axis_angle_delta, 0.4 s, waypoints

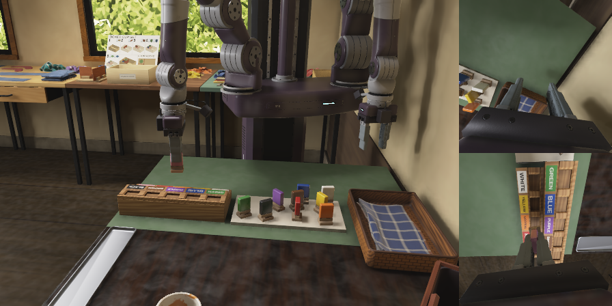R 234 -414 142, 1 0 -100, 98 -19 1, 12. L 276 160 147, 0 0 -100, 6 100 0, 50. Base. Camera 1214 -479 525, -91 20 -36, 21 98 0

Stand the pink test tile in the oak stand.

right position: -3.0 -7.7 -0.8; rotation: -0.04 0.03 -1.00 8.5; gripper: 0.9
left position: 0.0 0.0 0.0; rotation: 0.18 0.98 0.06 0.1
base: 0.0 0.0 0.0
